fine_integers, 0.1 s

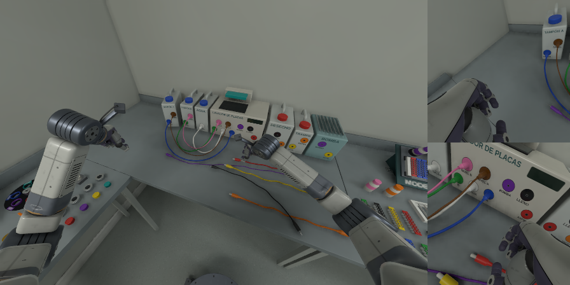R 612 -147 40, 7 28 -96, 96 -27 -1, 11, tips 17 28 106, 18 65 107, 6 44 74, -10 40 66, -21 39 59. L 531 341 195, 20 -22 -96, -74 -67 0, 12, tips 17 -28 106, 17 -67 108, 6 -43 74, -10 -40 66, -21 -39 60. Base. Head 0 43. Camera 133 0 581, 73 0 -68, 0 -100 0
61207,-14684,4033,-23471,-17687,-3378,1115,1710,2841,10594,1769,6536,10750,585,4374,7411,-1000,4046,6616,-2109,3936,5950,53055,34128,19522,27348,-12205,4143,1228,1709,-2775,10619,1723,-6667,10799,645,-4341,7393,-977,-4028,6606,-2109,-3883,5967,0,0,0,-3,7496

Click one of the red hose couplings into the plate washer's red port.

61402,-13724,2266,-23480,-17704,-3423,280,1859,3698,10270,1922,5731,10374,583,4388,7327,-1000,4047,6468,-2091,3938,5858,53052,34166,19527,27347,-12205,4142,1279,1716,-2747,10593,1725,-6666,10806,644,-4374,7335,-979,-4030,6551,-2086,-3875,5970,-11,-25,-3,2,7496
